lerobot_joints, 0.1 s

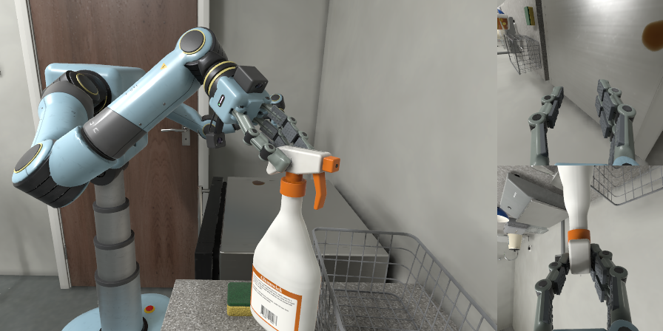R joints 40 65 98 26 -91 39, 521 -680 1230, 57 -62 -55, 73 68 -1, 25. L joints 57 11 60 62 -110 17, 622 161 1052, 0 -77 -64, 0 64 -77, 47. Torso joints 451. Camera 451 -1063 1340, 4 95 -30, 100 -3 4
{"right_j1.pos": 39.7, "right_j2.pos": 64.8, "right_j3.pos": 98.4, "right_j4.pos": 26.1, "right_j5.pos": -90.9, "right_j6.pos": 39.2, "right_grip.pos": 24, "left_j1.pos": 57.5, "left_j2.pos": 10.7, "left_j3.pos": 60.4, "left_j4.pos": 61.5, "left_j5.pos": -110.3, "left_j6.pos": 17.3, "left_grip.pos": 45, "t1.pos": 451.2}

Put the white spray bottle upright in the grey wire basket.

{"right_j1.pos": 49.2, "right_j2.pos": 60.6, "right_j3.pos": 95.0, "right_j4.pos": 24.6, "right_j5.pos": -93.3, "right_j6.pos": 30.2, "right_grip.pos": 0, "left_j1.pos": 57.4, "left_j2.pos": 10.7, "left_j3.pos": 60.4, "left_j4.pos": 61.6, "left_j5.pos": -110.3, "left_j6.pos": 17.3, "left_grip.pos": 45, "t1.pos": 451.4}
